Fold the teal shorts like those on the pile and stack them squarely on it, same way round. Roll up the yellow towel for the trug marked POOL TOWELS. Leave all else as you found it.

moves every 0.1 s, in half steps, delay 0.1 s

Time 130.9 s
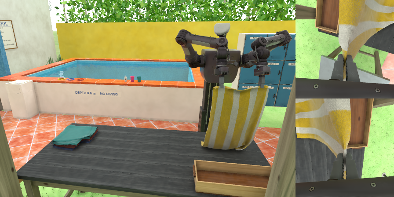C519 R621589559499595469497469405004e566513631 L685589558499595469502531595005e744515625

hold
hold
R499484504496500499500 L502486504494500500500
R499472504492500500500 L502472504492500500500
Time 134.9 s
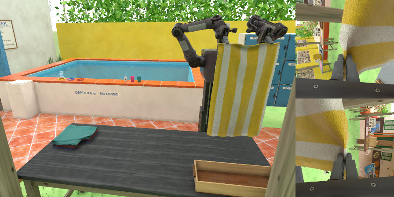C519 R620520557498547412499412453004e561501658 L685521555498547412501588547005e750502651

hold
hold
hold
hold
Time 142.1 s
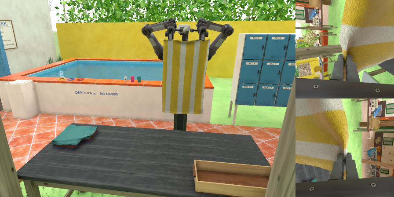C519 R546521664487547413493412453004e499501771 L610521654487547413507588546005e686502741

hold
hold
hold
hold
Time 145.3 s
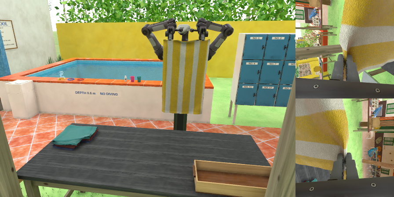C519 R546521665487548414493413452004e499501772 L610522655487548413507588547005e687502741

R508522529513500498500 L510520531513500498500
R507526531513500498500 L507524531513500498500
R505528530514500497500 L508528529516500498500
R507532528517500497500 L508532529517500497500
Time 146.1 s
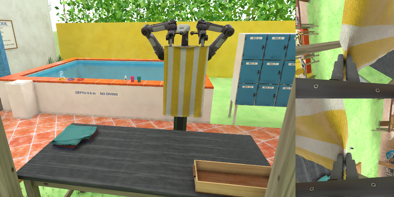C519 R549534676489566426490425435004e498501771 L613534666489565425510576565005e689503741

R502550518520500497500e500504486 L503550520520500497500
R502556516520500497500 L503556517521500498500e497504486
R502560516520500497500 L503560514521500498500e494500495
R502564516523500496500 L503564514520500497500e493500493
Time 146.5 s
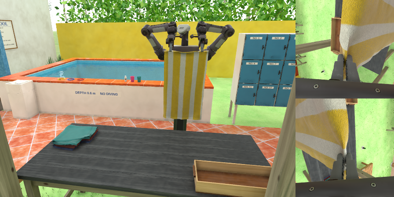C519 R549546679490576436489435425004e498502769 L614546670490576436512564576005e688504739

R500566514523500496500 L502566516520500497500e494506480
R500568514521500498500 L502568516523500496500e493510472
R500568514521500498500 L502568513523500496500e492512471
R500568511520500497500 L502568510521500498500e492514471
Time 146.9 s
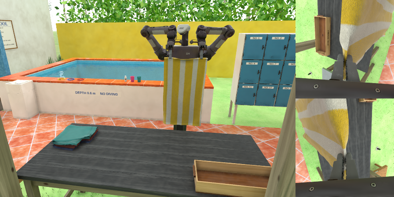C519 R549561682492586449488449415004e497504764 L614561672493586449513551585005e688505736

R502566510518500495500 L502566510518500498500
R502564507514500497500 L502564507514500497500
R500562506511500500500 L502564507510500498500
R500562506508500500500 L502562507508500500500
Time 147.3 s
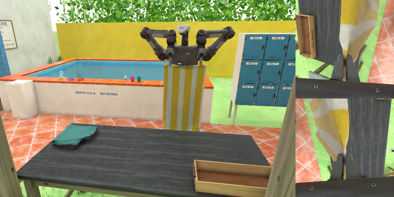C519 R549576683494592461486461409004e496508757 L614576673495592461514539591005e686508730

R503562506507500498500 L502560504508500500500
R500560506510500498500e501516473 L502562504510500498500e491514475
R499560504510500498500e503514473 L500562506508500500500
R500560503507500498500e502518472 L500558506508500500500
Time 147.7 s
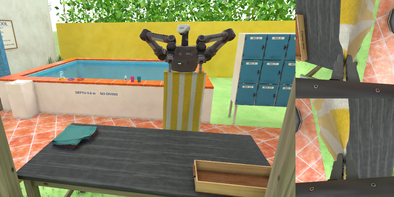C519 R550590683495595468486468406004e495512752 L614590674495595468514533593005e686512724

R502558504507500498500e503520470 L502558504508500500500e493528466
R500556503508500500500e505520472 L501556501507500498500e492532465
R501554501508500500500e505522472 L501554501507500498500e488526469
R500552503507500498500e505522472 L501552501507500498500e486522474
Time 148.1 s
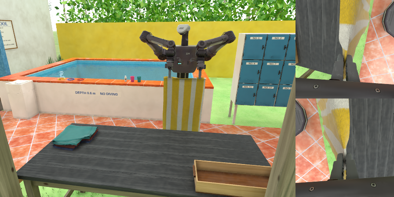C519 R549604683496596474486473405004e496516746 L614604674496596473514527595005e684517718

R499552501507500498500e503520473 L500550503507500498500e488520475
R499550501507500498500 L499550501507500498500e486520476
R499546501507500498500 L500548500506500500500e485520478
R500542500506500500500 L500544500506500500500
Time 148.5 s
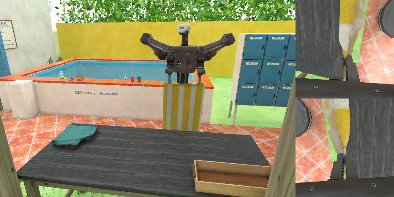C519 R549616683497598479486479403004e496521740 L614616673497598479515522597005e682522713

R500540500506500500500 L500540500506500500500
R500540500506500500500 L503538500506500500500
R500536500504500498500 L500534500506500500500
R500530500504500498500 L500530500506500500500
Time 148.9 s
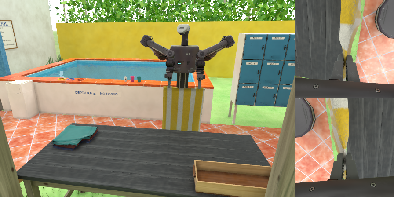C519 R549625682497599484486483402004e498525735 L615625673498598483514517597005e680526709

R500526500504500498500 L500526500504500498500
R499516501 L499516501
L500504503
hold
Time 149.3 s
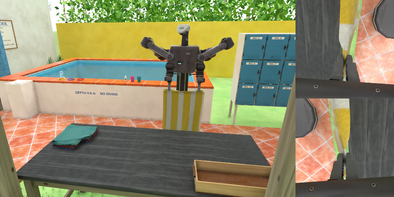C519 R549631682498599486486486402004e498528733 L614631672498599486515514598005e678529706

hold
L502498504501500501500
R500500503 L500500503
R500506503e508504497 L500506503e493506499
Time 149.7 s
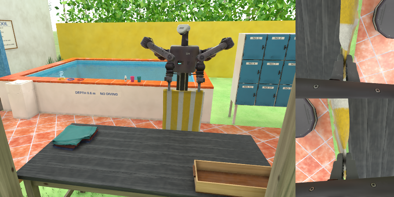C519 R549631682498599486485486402004e498528733 L614631672498599486515514598005e678529706

R500518503e508516497 L500518503e493516499
R500528503e504532496 L500530503e494532497
R501538501e503542494 L500538503e496542496
R501548501e504548493 L500548503e494548495
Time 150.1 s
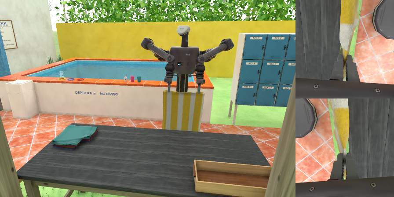C519 R549635682498599486485486402004e498532733 L614636672498599486515514598005e678533706

R500548503e504548493 L501548501e494548495
R500542503e503544494 L501540501e496542496
R502534504e503538497 L500532503e496538499
R502534504e503540497 L502534504e496540499
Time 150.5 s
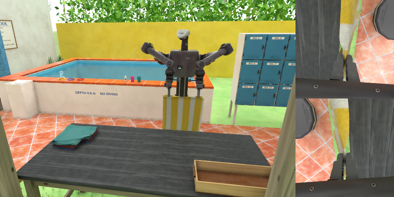C519 R549646682498599486485486402004e499542732 L614646672498599486515514598005e678543706

R499536504e504542496 L502538504e494542497
R500536503e503540497 L500536503e494542497
R501536501e504540496 L499536501e494542497
R500538503e504542496 L500536503e496542496
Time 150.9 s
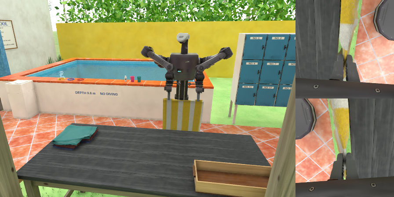C519 R549654682498599486485486402004e499550732 L614654672498599486515514598005e678551706

R500536503e503540497 L500534503e496540499
R500536503e503542497 L500536503e496540499
R500538503e503542497 L502538504e496542499
R500540503e504544496 L502540504e496544496
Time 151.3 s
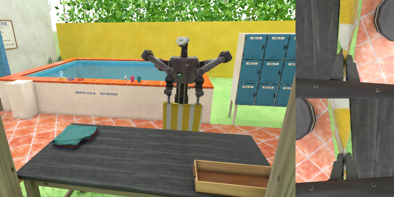C519 R549663682498599486485486402004e499559732 L614663672498599486515514598005e678560706

R500536503e503542497 L501538501e496542496
R500532503e503538497 L500534500e496538499
R500526503e503534500 L500526503e497534500
R500516503e503524500 L500514503e499524501
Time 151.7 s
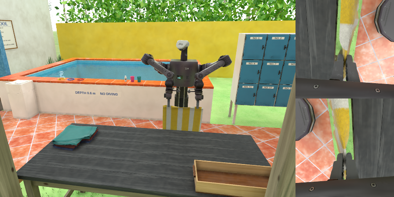C519 R549671682498599486485486402004e499567732 L614672672498599486515514598005e678568706

hold
hold
R500498503
hold
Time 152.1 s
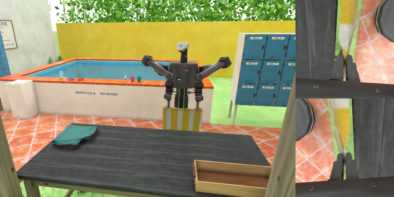C519 R549673682498599486485486402004e498570733 L614673672498599486515514598005e678571707

hold
hold
hold
hold
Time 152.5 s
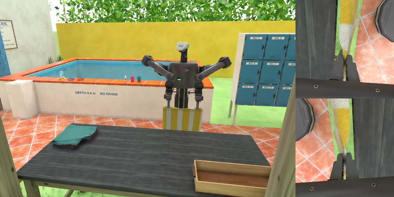C519 R549673682498599486485486402004e498570733 L614674672498599486515514598005e678571706

hold
hold
hold
hold
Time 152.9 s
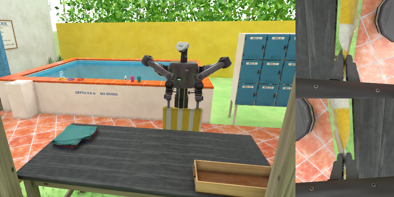C519 R549673682498599486485486402004e498570733 L614674672498599486515514598005e678571706

B503500500
B508500500
B513500500
B518500500
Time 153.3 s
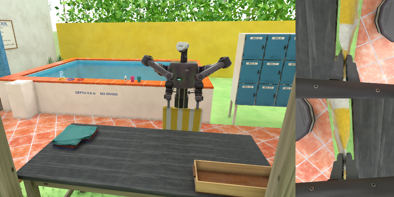C519 R549673681498599486485486402004e498570731 L614673671498599486515514598005e678571705

B522500500
B527500499
B531500499
B534500500
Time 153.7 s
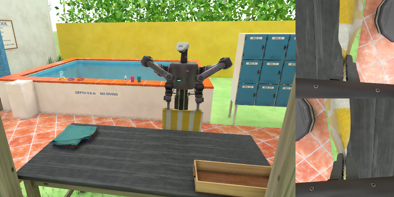C519 R547674671498599486485486402004e497570722 L612674661498599486515514598005e676571695

B537500500
B540500500
B544500499
B546499499
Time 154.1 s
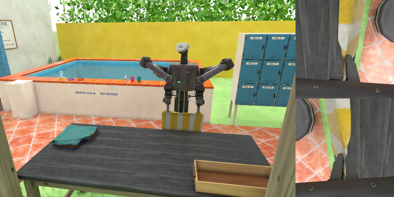C519 R545673655498599486485486402004e494570706 L610674645498599486515514598005e673571679

B547499499
B548500500
B550500500
B550500500
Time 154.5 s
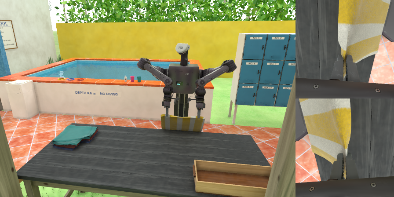C519 R541674634498599486485486402004e491570686 L606674624498599486515514598005e670571658

B550500499
B549500499
B548500499
B547500500
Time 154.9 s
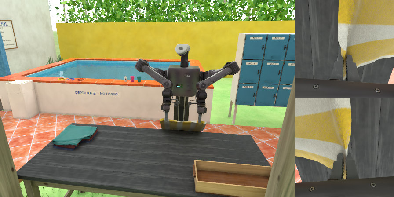C519 R538674612498599486485486402004e487570664 L603674602498599486515514598005e666571636

B545500500
B542499500
B539499499
B537500499
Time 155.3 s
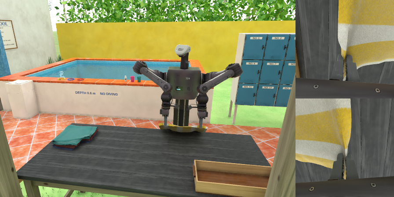C519 R534674593498599486485486402004e484570644 L599674582498599486515514598005e663571617

B533500500
B529500500
L502498504 B524500500
B520500500
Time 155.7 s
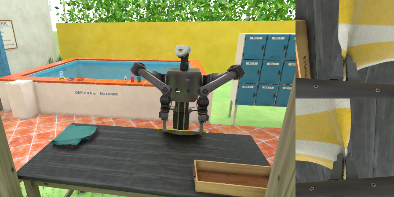C519 R532674578498599486485486402004e481570630 L597674568498599486515514598005e661571602

B516500500
B511500500
B506500500
hold
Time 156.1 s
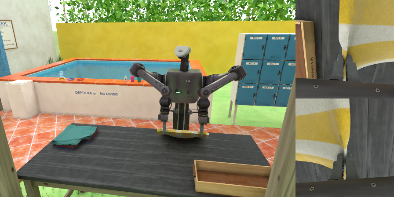C519 R530674571498599486485486402004e480570623 L596674561498599486515514598005e660571595

hold
hold
hold
hold
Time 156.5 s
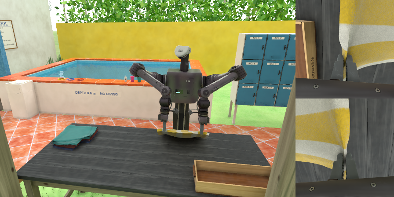C519 R530673571498599486485486402004e480570622 L596673561498599486515514598005e660571594

hold
hold
hold
hold
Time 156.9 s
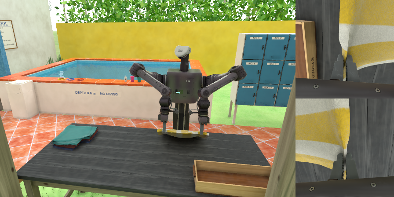C519 R530674570498599486485486402004e480570622 L595674560498599486515514598005e659571594

hold
hold
hold
hold
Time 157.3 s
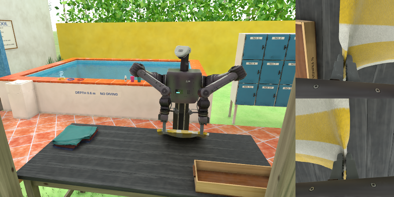C519 R530673570498599486485486402004e480570622 L596674560498599486515514598005e659571594

hold
hold
hold
hold
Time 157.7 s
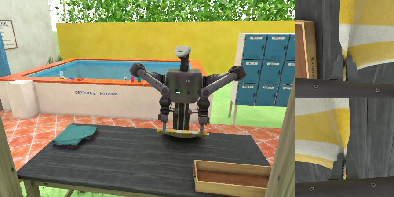C519 R530674570498599486485486402004e480570622 L595674560498599486515514598005e659571594

hold
hold
hold
hold
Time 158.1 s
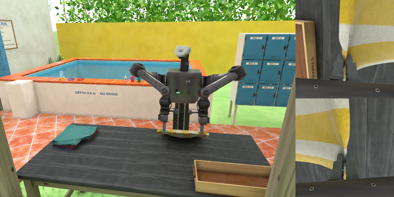C519 R530674570498599486485486402004e480570622 L595674560498599486515514598005e659571594

hold
hold
hold
hold
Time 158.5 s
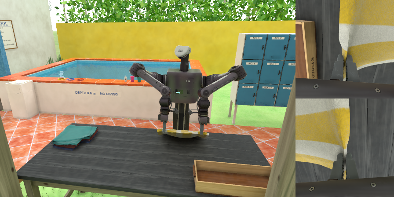C519 R530674570498599486485486402004e480570622 L595674560498599486515514598005e659571594

hold
hold
hold
hold
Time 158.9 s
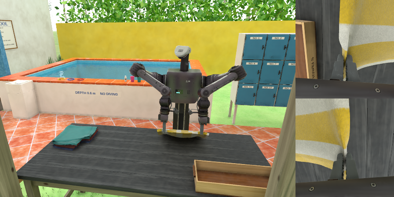C519 R530674570498599486485486402004e480570622 L596674560498599486515514598005e659571594

hold
hold
R499510499 L501510499
R500524494 L500522494
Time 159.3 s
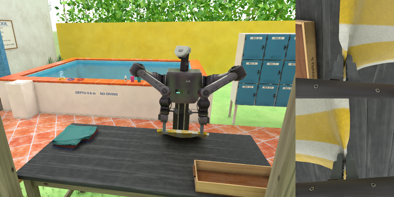C519 R530674570498599486485486402004e480570622 L596674560498599486515514598005e659571594

R501532493499500501500 L500530492
R498532493 L500532492497500500500
R498534493497500500500 L500536494
R500536492 L498536493
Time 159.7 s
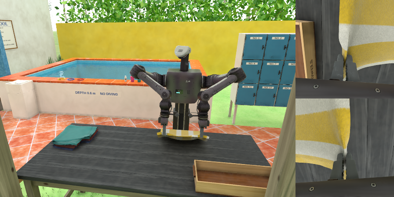C519 R530680568497599486485485402004e481574619 L595680558498599486515515598005e658575592

R500538494e498542482 L498538493497500500500e497540483
R498540493497500500500 L500540494
R498542493 L501540493499500501500
R500540494497500500500e501536484 L500540494497500500500e495538487
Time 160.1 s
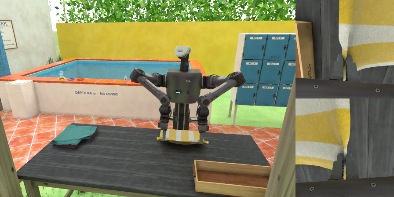C519 R530689566497599484485484403004e481581616 L595689556498599484515516598005e657582589

R501542499494500500500e493548490 L500542497493500502500e504548487
R500542500490500502500e487552493 L500542500490500502500e510550493
R499542499486500503500e487550496 L500542500486500503500e513550495
R499542499483500503500 L500542497483500503500e507542496
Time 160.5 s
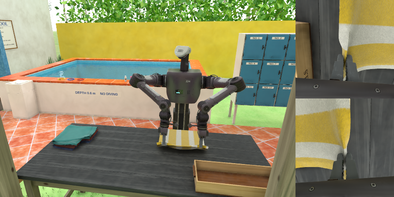C519 R530699565497598480485479403004e480590614 L595699555497598480515521597005e658591586

R500540497482500502500 L500538497482500502500
R500536497482500502500 L500534497482500502500
R499528499482500502500e493534502 L499528499480500503500e507536498
R500520500480500503500e486540506 L500522500480500503500e513540504
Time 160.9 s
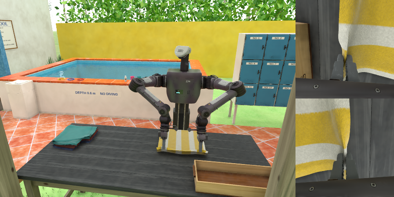C519 R530708564495594467486467407004e479597613 L595707554495594467515533593005e659598586

R500514503477500504500e489534506 L500516503480500503500e511530505
R502512507477500504500e488532507 L500510506477500504500
R502508510479500502500e485534513 L500508511477500504500e513526504
R502508510479500502500e489528509 L500508511477500504500e520536508
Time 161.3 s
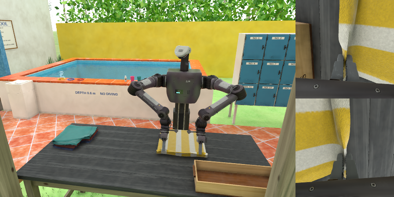C519 R530712564492588453487452413004e476605615 L595712554493588453514547587005e661604586

R502508513477500504500e496520504 L502508513479500505500e516530509
R503506511477500504500e495522506 L503506511479500505500e513524509
R503506511482500502500e493522507 L502506513482500502500e509522505
R502506513484500502500e496516504 L500506511484500502500e503518503
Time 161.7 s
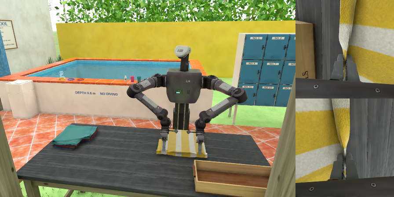C519 R530714566490579439488439422004e474611617 L595714556490579440512561578005e665611588

R500506511486500503500e507508496 L500506511484500502500e497512500
R502506510487500502500e511502491 L502506510486500503500e494506497
R505506510489500500500 L502506510489502503500e490500496
R502506510490500502500 L502504510490500502500e484500493
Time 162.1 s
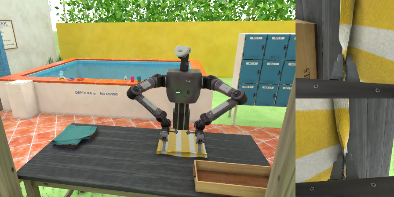C519 R530715569489572432489431429004e474613617 L596715558489572431511569571005e665614589

R500504508490500502500 L502504510490500502500e478498491
R500504508490500502500 L500504508490500502500e473496488
R502504510490500502500 L500504508490500502500
R500502508493500502500 L502502507492500500500
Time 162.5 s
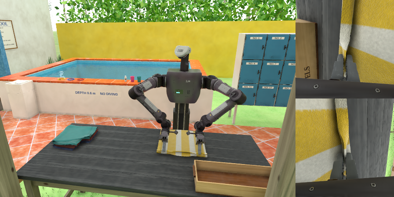C519 R531717570488567427490426434004e479612613 L596717560488567427510574566005e661613587

L502500504
R500500503497500500500
hold
hold
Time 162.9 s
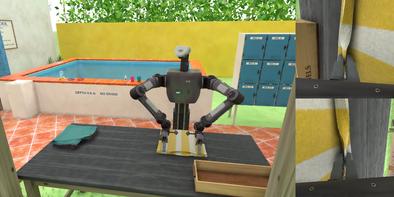C519 R531717571488564424490423436004e481612611 L596717561488564424510577563005e657612585

hold
hold
R500498500 L500500500
R500498497
L500500500
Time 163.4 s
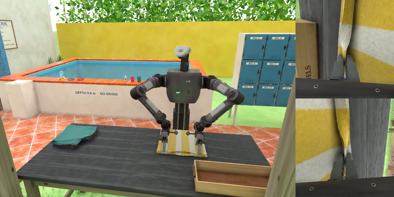C519 R531717571488564424490423437004e482611611 L596717561488564424510577564005e657613585

hold
hold
hold
R500500503500500500514 L500498500500500500514
hold
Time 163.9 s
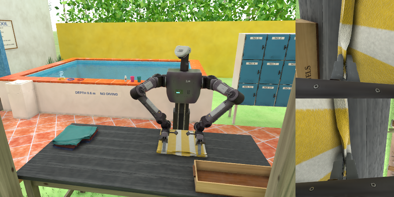C519 R531717571488564424490423437004e481611611 L596717561488564424510577564005e657613585

hold
hold
hold
hold
